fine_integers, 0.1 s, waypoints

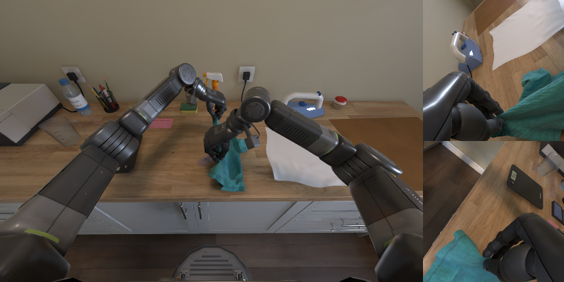R 387 -23 1049, -1 -9 -100, 4 100 -9, 0, tips 14 39 125, 22 52 126, 5 52 125, -13 47 122, -28 49 109. L 602 -26 1049, 9 -8 -99, -14 99 -9, 0, tips 15 -38 125, 21 -53 126, 4 -52 125, -13 -47 122, -27 -49 109. Base. Head 0 48. Camera 73 -1 1480, 67 0 -74, 0 -100 0
38654,-2268,104885,-615,-31336,1360,0,1435,3916,12506,2178,5236,12615,470,5179,12547,-1286,4737,12198,-2807,4867,10915,60206,-2578,104861,-2141,30493,-1361,0,1515,-3787,12513,2131,-5260,12631,401,-5157,12527,-1272,-4707,12197,-2726,-4866,10948,0,0,0,-14,8355

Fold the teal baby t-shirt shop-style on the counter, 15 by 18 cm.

38622,-2168,104956,-619,-31350,1232,0,1754,6473,11438,1986,3859,12054,441,4591,12261,-1281,4765,12153,-2793,4946,10913,60117,-2430,104681,-2065,30544,-1202,56,1723,-6279,11477,1962,-3788,12001,444,-4608,12257,-1270,-4790,12156,-2712,-4914,10939,-94,-11,0,-44,8336
